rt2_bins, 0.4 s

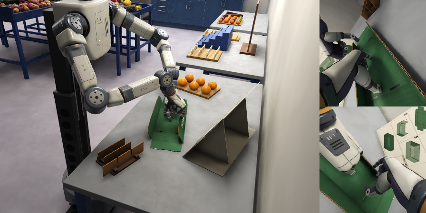R 541 -136 919, -19 -6 -98, 93 32 -20, 47, tips 15 6 122, 15 92 125, 6 44 74, -10 41 66, -21 39 60. L 515 -35 864, 22 0 -98, -5 100 -1, 70, tips 13 12 122, 15 -102 125, 6 -44 74, -10 -40 66, -22 -39 60. Base. Camera 700 -1263 1624, -17 85 -50, 97 22 4

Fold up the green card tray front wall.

0 155 93 139 128 129 200 135 128 128 128 127 128 126 128 128 128 128 128 128 128 128 128 128 128 128 128 128 128 108 128 128 128 128 128 128 128 128 128 128 128 128 128 128 128 128 128 128
